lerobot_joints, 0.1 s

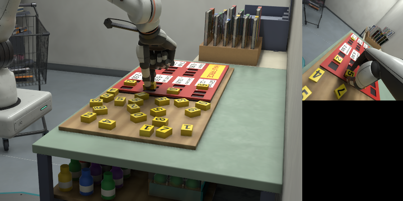R joints 7 21 93 14 89 -136, 594 77 917, 1 3 -100, 2 100 3, 11, tips 21 44 177, 22 89 178, 9 63 91, -14 60 82, -31 59 74. Torso joints 396. Base. Camera 949 -1244 1319, -24 91 -33, 96 26 2
{"j1.pos": 6.8, "j2.pos": 20.6, "j3.pos": 93.2, "j4.pos": 14.4, "j5.pos": 89.0, "j6.pos": -136.1, "grip.pos": 8, "thumb_x.pos": 21.4, "thumb_y.pos": 43.7, "thumb_z.pos": 176.7, "index_x.pos": 22.3, "index_y.pos": 88.8, "index_z.pos": 178.1, "middle_x.pos": 9.3, "middle_y.pos": 63.0, "middle_z.pos": 91.5, "ring_x.pos": -14.0, "ring_y.pos": 59.7, "ring_z.pos": 81.8, "little_x.pos": -30.6, "little_y.pos": 58.6, "little_z.pos": 74.2, "t1.pos": 396.0, "forward.pos": 0.0, "left.pos": 0.0, "turn_left.pos": 0.0}

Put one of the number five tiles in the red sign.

{"j1.pos": 6.5, "j2.pos": 22.5, "j3.pos": 90.5, "j4.pos": 12.1, "j5.pos": 91.8, "j6.pos": -134.5, "grip.pos": 0, "thumb_x.pos": 22.1, "thumb_y.pos": 49.6, "thumb_z.pos": 175.5, "index_x.pos": 23.0, "index_y.pos": 82.9, "index_z.pos": 176.7, "middle_x.pos": 9.3, "middle_y.pos": 62.4, "middle_z.pos": 92.0, "ring_x.pos": -14.6, "ring_y.pos": 59.6, "ring_z.pos": 82.2, "little_x.pos": -29.9, "little_y.pos": 58.2, "little_z.pos": 74.7, "t1.pos": 396.0, "forward.pos": -0.1, "left.pos": 0.0, "turn_left.pos": 0.0}
